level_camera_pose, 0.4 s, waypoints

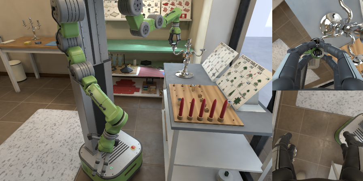R -180 667 512, -38 92 -13, -14 8 99, 126, tips 18 -74 147, 18 74 147, -18 74 147, -18 -74 147. L 344 365 1500, 4 100 -3, 77 -5 -63, 7, tips 19 11 148, 18 -12 148, -18 -15 148, -18 14 147. Base. Camera 1379, 0 49 87, 100 1 0
R455667378462592487486508599126t500500500i500500500m500500500r500500500 L586591625504600497577495437007t500500500i500500500m500500500r500500500 B500500500

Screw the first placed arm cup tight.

L586591625504600497577495437000t500489494i500515492m500516493r500486494
